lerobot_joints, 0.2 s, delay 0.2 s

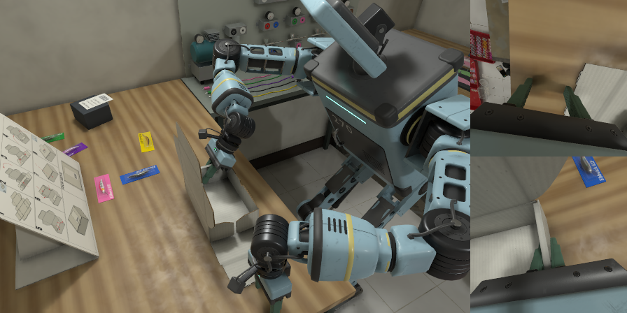R joints 131 31 -110 110 53 -71 94, 587 -122 848, 60 -3 -80, -6 -100 0, 9. L joints 122 42 -95 79 89 -87 34, 602 298 834, 0 4 -100, -6 -100 -4, 63. Torso joints 338. Base. Camera 827 595 1550, -34 -69 -63, -90 44 -1
{"right_j1.pos": 130.6, "right_j2.pos": 30.6, "right_j3.pos": -110.4, "right_j4.pos": 110.4, "right_j5.pos": 53.2, "right_j6.pos": -70.7, "right_j7.pos": 94.1, "right_grip.pos": 8, "left_j1.pos": 121.7, "left_j2.pos": 41.8, "left_j3.pos": -94.9, "left_j4.pos": 79.3, "left_j5.pos": 89.1, "left_j6.pos": -86.9, "left_j7.pos": 34.5, "left_grip.pos": 57, "t1.pos": 337.9, "forward.pos": 0.0, "left.pos": 0.0, "turn_left.pos": 0.0}

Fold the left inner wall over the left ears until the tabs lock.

{"right_j1.pos": 129.6, "right_j2.pos": 30.4, "right_j3.pos": -111.4, "right_j4.pos": 111.1, "right_j5.pos": 49.6, "right_j6.pos": -70.9, "right_j7.pos": 96.6, "right_grip.pos": 0, "left_j1.pos": 121.6, "left_j2.pos": 41.2, "left_j3.pos": -94.4, "left_j4.pos": 80.0, "left_j5.pos": 89.7, "left_j6.pos": -87.1, "left_j7.pos": 35.7, "left_grip.pos": 60, "t1.pos": 337.2, "forward.pos": 0.0, "left.pos": -0.1, "turn_left.pos": 0.0}
